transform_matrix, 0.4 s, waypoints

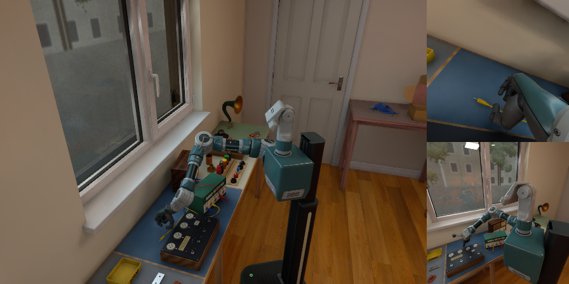R 639 -17 44, 11 20 -97, 74 -67 -6, 11, tips 18 28 107, 18 66 108, 6 44 74, -10 40 66, -22 39 59. Base. Camera 613 1136 1084, -17 -88 -45, -98 20 -1
matrix: 0.663 0.741 0.106 0.639 0.715 -0.669 0.201 -0.017 0.220 -0.057 -0.974 0.044; gripper: 0.011; thumb: 0.018 0.028 0.107; index: 0.018 0.066 0.108; middle: 0.006 0.044 0.074; ring: -0.010 0.040 0.066; little: -0.022 0.039 0.059
base: 0.000 0.000 0.000

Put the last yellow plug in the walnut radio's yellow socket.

matrix: 0.657 0.747 0.106 0.656 0.719 -0.662 0.212 0.006 0.228 -0.063 -0.972 0.006; gripper: 0.012; thumb: 0.018 0.029 0.107; index: 0.018 0.065 0.108; middle: 0.006 0.043 0.074; ring: -0.010 0.040 0.065
